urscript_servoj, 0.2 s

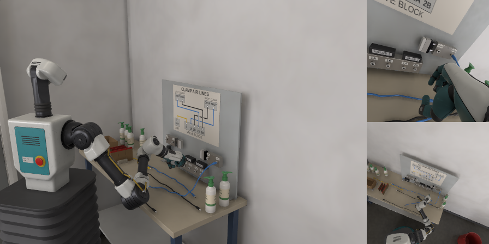R joints 2 34 117 -10 -89 77, 436 -463 151, 31 -11 -95, 37 -90 22, 14, tips 17 27 106, 17 67 108, 6 44 74, -10 40 66, -21 40 59. Torso joints 401. Base. Camera -1028 -849 809, 94 23 -26, 24 -97 0
servoj([0.0308, 0.5982, 2.0410, -0.1694, -1.5601, 1.3419])
rq_move(218)
set_thumb([0.017, 0.027, 0.106])
set_index([0.017, 0.067, 0.108])
set_middle([0.006, 0.044, 0.074])
set_ring([-0.010, 0.040, 0.066])
set_little([-0.021, 0.040, 0.059])
set_torso([0.401])
set_base([0.000, 0.000, 0.0000])

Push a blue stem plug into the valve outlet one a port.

servoj([-0.0057, 0.5442, 2.1342, -0.0913, -1.5618, 1.2264])
set_ring([-0.010, 0.040, 0.065])
set_little([-0.021, 0.039, 0.059])
set_base([0.000, 0.000, -0.0002])
